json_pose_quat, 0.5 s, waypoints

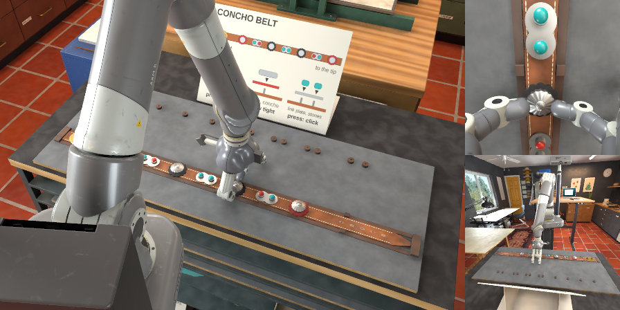R 427 -191 30, 3 -1 -100, 94 -34 3, 25, tips 0 -27 158, 30 107 171, 0 21 161, -30 109 170. Base. Camera -344 -231 958, 69 5 -73, 7 -100 1
{"arm": {"position": [0.427, -0.191, 0.030], "rotation": [0.014, 0.820, 0.572, 0.008], "gripper": 0.025, "thumb": [0.000, -0.027, 0.158], "index": [0.030, 0.107, 0.171], "middle": [0.000, 0.021, 0.161], "ring": [-0.030, 0.109, 0.170]}, "base": [0.000, 0.000, 0.000]}

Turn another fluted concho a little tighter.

{"arm": {"position": [0.428, -0.190, 0.030], "rotation": [0.017, 0.912, 0.411, 0.005], "gripper": 0.010, "thumb": [0.000, -0.011, 0.150], "index": [0.030, 0.108, 0.171], "middle": [0.000, -0.006, 0.145]}}
